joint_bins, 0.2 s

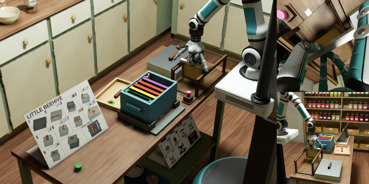R joints 8 11 132 0 36 82, 436 -51 152, 0 0 -100, 0 -100 0, 14, tips 0 -15 145, 104 -34 136, 7 13 145, -7 13 144, -105 -34 136. Torso joints 690. Base. Camera -604 1850 1488, 49 -65 -58, -80 -60 0

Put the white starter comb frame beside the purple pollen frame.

128 111 124 128 149 128 0 128 128 128 125 129 129 128 128 128 127 128 128 130 129 129 128 128 128 128
